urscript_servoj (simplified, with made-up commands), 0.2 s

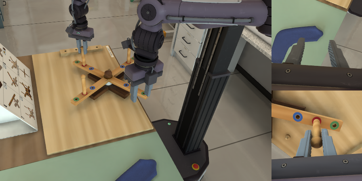R joints 86 40 -112 82 -64 3 81, 517 -227 962, -2 6 -100, 78 -62 -5, 18. L joints 120 60 -125 111 -77 11 61, 442 302 1120, 0 -1 -100, -97 -24 0, 44. Torso joints 888. Base. Camera 724 844 1674, -33 -68 -66, -93 36 9
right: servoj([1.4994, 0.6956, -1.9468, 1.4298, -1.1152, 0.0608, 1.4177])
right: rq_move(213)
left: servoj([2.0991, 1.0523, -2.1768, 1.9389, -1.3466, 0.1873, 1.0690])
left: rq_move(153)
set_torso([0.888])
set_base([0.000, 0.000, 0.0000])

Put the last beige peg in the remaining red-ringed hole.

right: servoj([1.4822, 0.6878, -1.9502, 1.4089, -1.1016, 0.0677, 1.4069])
right: rq_move(255)
left: servoj([2.0987, 1.0494, -2.1763, 1.9357, -1.3469, 0.1893, 1.0685])
set_base([0.000, 0.000, 0.0003])
